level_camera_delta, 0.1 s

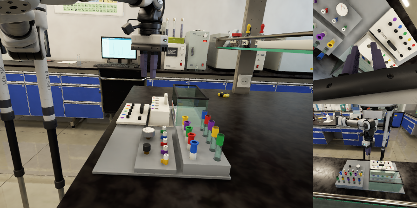R -22 94 633, 0 100 0, -84 0 54, 24. Base. Camera 302, 1 30 95, 100 -4 0

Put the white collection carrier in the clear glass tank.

R520513540500481500500 B500500500
